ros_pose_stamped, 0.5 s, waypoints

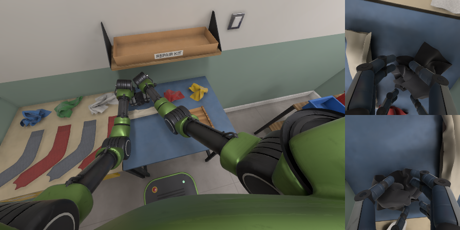R 741 29 818, -2 0 -100, -100 3 2, 35, tips 0 -27 146, 12 25 147, -12 25 146. L 719 131 816, -2 0 -100, 100 7 -2, 27, tips 0 23 146, 12 -22 147, -12 -22 146. Base. Camera 102 -15 1549, 51 -12 -85, -23 -97 0
right_pose: {position: {x: 0.7410, y: 0.0286, z: 0.8177}, orientation: {x: 0.695, y: -0.719, z: -0.006, w: 0.006}}
right_gripper: {position: 0.0347}
right_thumb: {thumb_x: 0.0000, thumb_y: -0.0266, thumb_z: 0.1457}
right_index: {index_x: 0.0115, index_y: 0.0252, index_z: 0.1467}
right_middle: {middle_x: -0.0115, middle_y: 0.0251, middle_z: 0.1465}
left_pose: {position: {x: 0.7191, y: 0.1307, z: 0.8157}, orientation: {x: -0.681, y: -0.732, z: 0.008, w: 0.005}}
left_gripper: {position: 0.0275}
left_thumb: {thumb_x: 0.0000, thumb_y: 0.0228, thumb_z: 0.1455}
left_index: {index_x: 0.0115, index_y: -0.0219, index_z: 0.1466}
left_middle: {middle_x: -0.0115, middle_y: -0.0216, middle_z: 0.1465}
base: {forward: 0.0000, left: 0.0000, turn_left: 0.000}

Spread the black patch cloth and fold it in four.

right_pose: {position: {x: 0.7405, y: 0.0286, z: 0.7994}, orientation: {x: 0.695, y: -0.719, z: -0.005, w: 0.006}}
right_gripper: {position: 0.0353}
right_thumb: {thumb_x: 0.0000, thumb_y: -0.0270, thumb_z: 0.1454}
right_index: {index_x: 0.0115, index_y: 0.0259, index_z: 0.1466}
right_middle: {middle_x: -0.0115, middle_y: 0.0252, middle_z: 0.1464}
left_pose: {position: {x: 0.7174, y: 0.1306, z: 0.7979}, orientation: {x: -0.681, y: -0.732, z: 0.008, w: 0.006}}
left_gripper: {position: 0.0279}
left_thumb: {thumb_x: 0.0000, thumb_y: 0.0225, thumb_z: 0.1455}
left_index: {index_x: 0.0115, index_y: -0.0224, index_z: 0.1466}
left_middle: {middle_x: -0.0115, middle_y: -0.0209, middle_z: 0.1465}
base: {forward: 0.0001, left: 0.0000, turn_left: 0.000}
